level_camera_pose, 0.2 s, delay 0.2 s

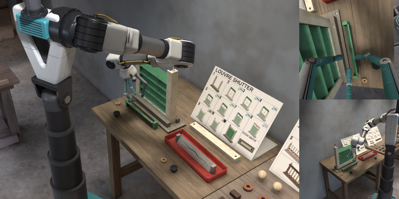R -60 1062 1593, 24 96 15, -97 23 10, 40, tips 0 -26 200, 23 13 199, -23 13 200. Base. Camera 1206, 0 56 83, 100 0 0
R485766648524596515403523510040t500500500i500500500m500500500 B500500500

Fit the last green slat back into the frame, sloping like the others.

R484784648541587528428550452029t500505500i495497500m505497500
